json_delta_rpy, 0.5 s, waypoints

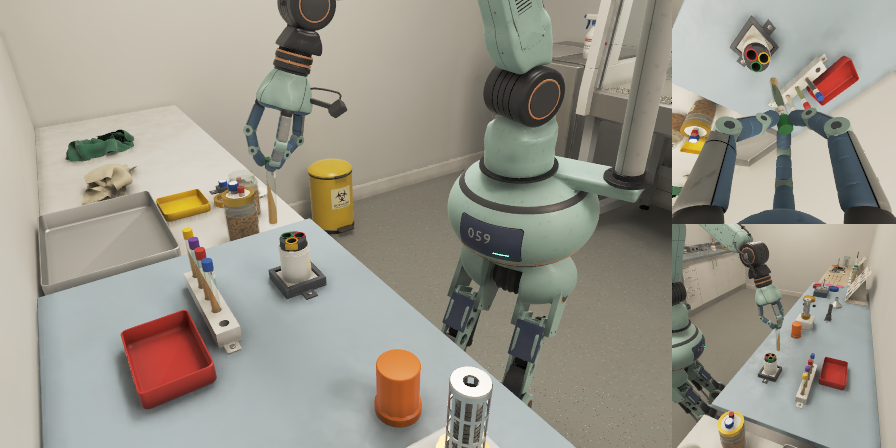R 489 -208 255, 31 -13 -94, 95 -4 32, 14, tips 0 -15 146, 13 7 145, -13 7 145. Base. Camera 1002 418 554, -64 -61 -47, -66 75 -5

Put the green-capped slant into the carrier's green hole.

{"arm": {"position": {"x": -9.7, "y": -2.0, "z": 3.2}, "rotation": {"roll": 0.3, "pitch": 0.5, "yaw": -0.6}, "grip": 0.00, "thumb": {"thumb_x": 0.0, "thumb_y": 6.9, "thumb_z": -3.0}, "index": {"index_x": -9.5, "index_y": -5.2, "index_z": -4.8}, "middle": {"middle_x": 9.0, "middle_y": -5.2, "middle_z": -4.7}}, "base": {"forward": -0.2, "left": 0.0, "turn_left": 0.0}}
